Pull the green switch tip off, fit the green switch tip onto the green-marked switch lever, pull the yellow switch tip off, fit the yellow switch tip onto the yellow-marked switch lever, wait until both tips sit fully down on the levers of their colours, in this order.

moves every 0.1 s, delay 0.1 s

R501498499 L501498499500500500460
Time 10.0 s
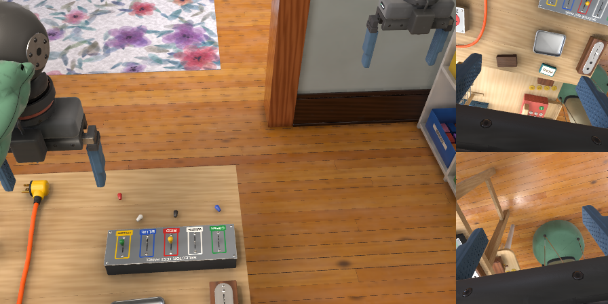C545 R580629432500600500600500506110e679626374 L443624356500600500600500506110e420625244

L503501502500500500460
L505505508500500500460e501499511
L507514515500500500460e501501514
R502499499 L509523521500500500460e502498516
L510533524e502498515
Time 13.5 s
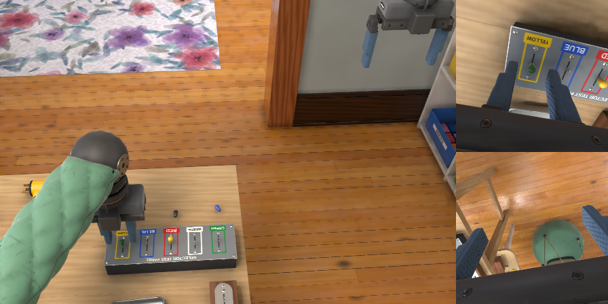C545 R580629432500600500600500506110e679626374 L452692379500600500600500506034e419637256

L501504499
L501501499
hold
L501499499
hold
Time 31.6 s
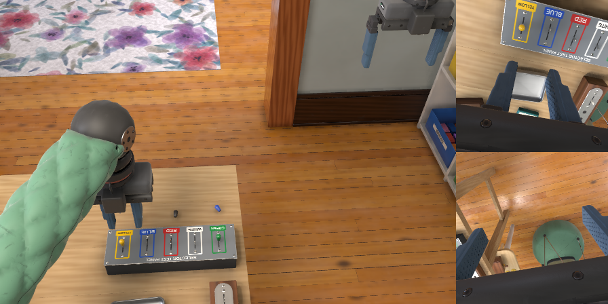C545 R580629432500600500600500506110e679626374 L458671372500600500600500506034e419634253

hold
hold
hold
hold
hold
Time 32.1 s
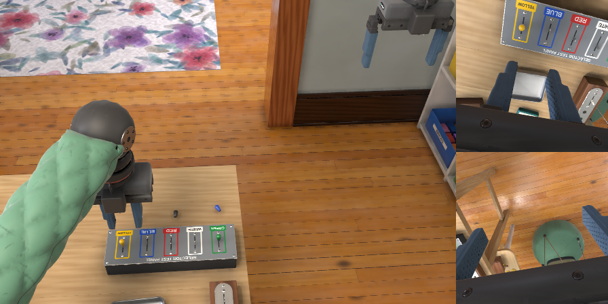C545 R580629432500600500600500506110e679626374 L458671372500600500600500506034e419634253

hold
hold
hold
hold
hold
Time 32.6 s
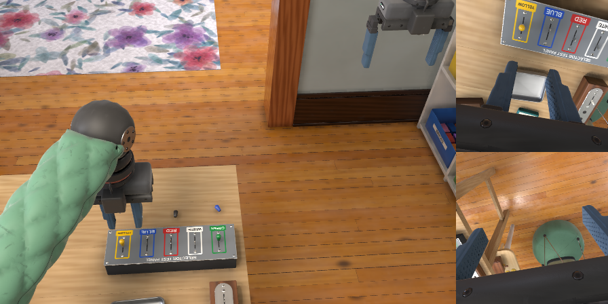C545 R580629432500600500600500506110e679626374 L458671372500600500600500506034e419634253

hold
hold
hold
hold
hold
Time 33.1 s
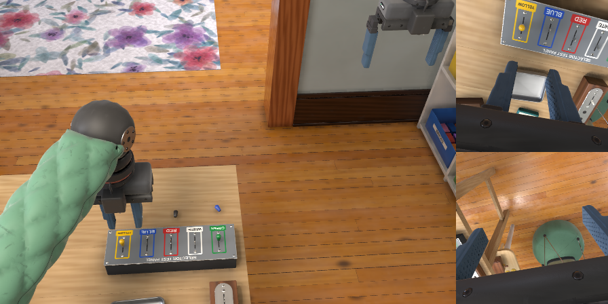C545 R580629432500600500600500506110e679626374 L458671372500600500600500506034e419634253

done
